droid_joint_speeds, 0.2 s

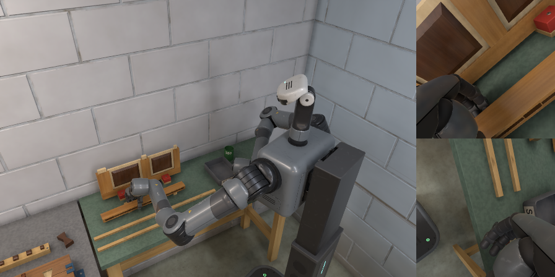R joints 68 31 -95 135 62 -102 103, 248 -21 87, -48 -43 -76, 83 5 -55, 50, tips 17 13 123, 27 80 125, 6 80 125, -16 80 121. L joints 25 55 -39 85 46 -44 17, 639 355 26, 0 7 -100, -97 23 1, 39, tips 17 -16 124, 26 -71 125, 6 -72 124, -15 -71 122. Torso joints 719. Base. Camera -375 874 1180, 58 -58 -58, -71 -71 0

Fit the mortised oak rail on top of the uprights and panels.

[0.00, 0.00, 0.00, 0.00, 0.00, 0.00, 0.00, 0.48, 0.000, 0.000, 0.000, 0.000, 0.000, 0.000, 0.000, 0.000, 0.000, 0.000, 0.000, 0.000, 0.00, 0.00, 0.00, 0.01, 0.00, 0.00, 0.00, 0.61, 0.000, 0.000, 0.000, -0.001, -0.020, 0.001, 0.000, 0.013, 0.000, -0.001, -0.011, 0.000, 0.000, 0.000, 0.000, 0.00]
